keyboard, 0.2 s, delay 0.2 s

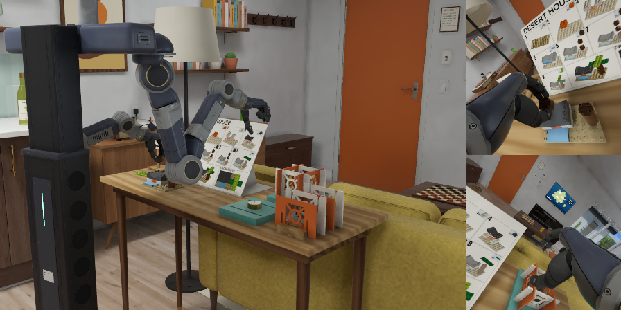R 93 242 1748, 32 90 30, 65 -44 62, 70, tips 14 4 124, 24 90 125, 6 89 125, -10 41 66, -22 39 59. L -298 399 1923, 23 95 22, -42 30 -86, 24, tips 15 -27 124, 23 -66 125, 6 -66 125, -10 -43 56, -22 -41 51. Base. Camera 523, 0 20 98, 100 0 0

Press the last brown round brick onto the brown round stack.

R> x1 L> d19 f6 s16 k4 q2 j5 x15
